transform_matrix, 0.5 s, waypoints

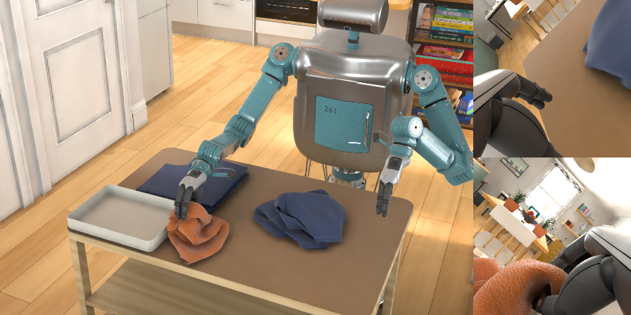R 774 -268 880, 57 0 -82, 82 0 57, 11, tips 15 30 124, 21 59 125, 5 54 126. L 474 229 888, 0 0 -100, -100 0 0, 96, tips 15 12 123, 21 -106 124, 4 -106 125. Base. Camera 2005 471 1829, -80 -37 -47, -42 91 0
right matrix: -0.004 0.821 0.571 0.774 1.000 0.004 0.002 -0.268 -0.001 0.571 -0.821 0.880; gripper: 0.011; thumb: 0.015 0.030 0.124; index: 0.021 0.059 0.125; middle: 0.005 0.054 0.126
left matrix: 0.000 -1.000 0.000 0.474 -1.000 0.000 -0.001 0.229 0.001 0.000 -1.000 0.888; gripper: 0.096; thumb: 0.015 0.012 0.123; index: 0.021 -0.106 0.124; middle: 0.004 -0.106 0.125
base: 0.000 0.000 0.000

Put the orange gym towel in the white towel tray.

right matrix: -0.005 0.821 0.570 0.774 1.000 0.005 0.002 -0.268 -0.001 0.570 -0.821 0.880; gripper: 0.062; thumb: 0.015 0.007 0.124; index: 0.021 0.086 0.125; middle: 0.004 0.084 0.125
